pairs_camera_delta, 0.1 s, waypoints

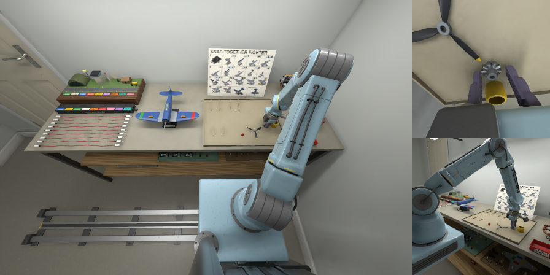R 382 -75 865, 0 53 85, 0 -85 53, 40. Base. Camera 722, 0 -53 -85

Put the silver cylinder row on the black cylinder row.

position x=+1 y=+2 z=+6 | base forward=+0 left=+0 turn_left=+0.0
